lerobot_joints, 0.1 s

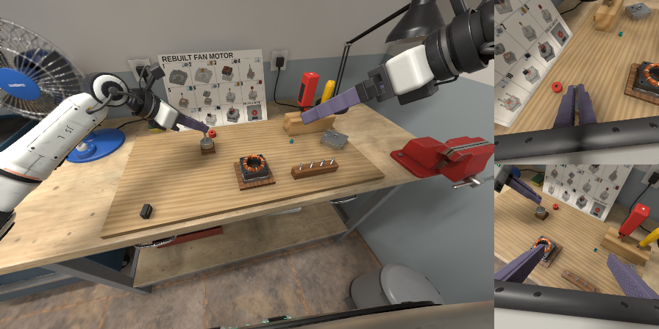R joints 95 74 -62 125 -88 74 24, 473 -233 1152, 61 35 -71, 50 -87 0, 128. L joints 67 34 -52 86 -103 66 -12, 637 78 1018, 44 -59 -68, -80 -60 0, 7. Torso joints 358. Base. Camera 150 -10 1329, 69 -9 -72, -12 -99 0
{"right_j1.pos": 94.9, "right_j2.pos": 74.3, "right_j3.pos": -62.2, "right_j4.pos": 125.2, "right_j5.pos": -87.7, "right_j6.pos": 74.3, "right_j7.pos": 24.3, "right_grip.pos": 100, "left_j1.pos": 66.9, "left_j2.pos": 33.7, "left_j3.pos": -51.7, "left_j4.pos": 85.7, "left_j5.pos": -102.7, "left_j6.pos": 65.9, "left_j7.pos": -12.4, "left_grip.pos": 6, "t1.pos": 358.5, "forward.pos": 0.0, "left.pos": 0.0, "turn_left.pos": 0.0}

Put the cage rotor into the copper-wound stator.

{"right_j1.pos": 94.9, "right_j2.pos": 74.5, "right_j3.pos": -62.2, "right_j4.pos": 125.3, "right_j5.pos": -87.6, "right_j6.pos": 74.3, "right_j7.pos": 24.4, "right_grip.pos": 100, "left_j1.pos": 68.3, "left_j2.pos": 33.6, "left_j3.pos": -51.4, "left_j4.pos": 85.8, "left_j5.pos": -102.2, "left_j6.pos": 67.2, "left_j7.pos": -11.7, "left_grip.pos": 0, "t1.pos": 358.6, "forward.pos": 0.0, "left.pos": 0.0, "turn_left.pos": 0.0}
